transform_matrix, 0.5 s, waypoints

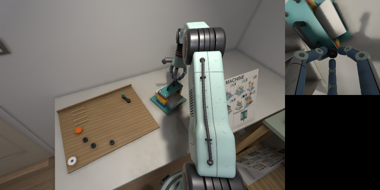R 418 -418 143, -11 11 -99, 44 -88 -14, 28, tips 0 -22 147, 19 11 147, -19 11 147. Base. Head -39 48. Camera 34 160 721, 52 -42 -74, -63 -78 0
matrix: 0.889 0.445 -0.106 0.418 0.455 -0.884 0.107 -0.418 -0.046 -0.143 -0.989 0.143; gripper: 0.028; thumb: 0.000 -0.022 0.147; index: 0.019 0.011 0.147; middle: -0.019 0.011 0.147
base: 0.000 0.000 0.000
head: -0.680 0.838

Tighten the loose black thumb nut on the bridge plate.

matrix: -0.006 0.995 -0.103 0.418 0.995 0.016 0.101 -0.418 0.102 -0.102 -0.990 0.143
head: -0.678 0.838
